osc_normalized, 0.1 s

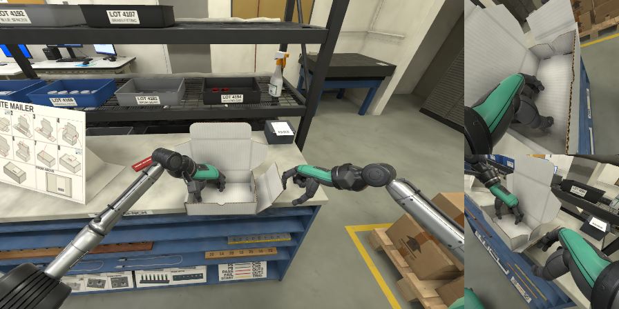R 426 -235 281, -1 44 -90, 93 34 15, 41, tips 15 19 124, 24 75 126, 6 75 126, -10 40 67, -22 39 60. L 514 2 217, 1 0 -100, -48 88 0, 65, tips 15 -6 125, 23 -85 125, 6 -87 125, -10 -40 65, -21 -39 58. Base. Head -8 36. Camera 107 -13 710, 77 -11 -63, -14 -99 1

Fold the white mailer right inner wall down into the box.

[0.017, 0.007, 0.021, -0.050, -0.001, 0.104, 0.15, 0.000, 0.000, 0.000, 0.000, 0.000, 0.000, 0.000, 0.000, 0.000, 0.000, 0.000, 0.000, 0.000, 0.000, 0.000, 0.000, 0.000, 0.000, 0.000, 0.000, 0.000, -0.39, 0.000, 0.000, 0.000, 0.000, 0.000, 0.000, 0.000, 0.000, 0.000, 0.000, 0.000, 0.000, 0.000, 0.000, 0.000, 0.000, 0.000, 0.000, 0.000, 0.000]
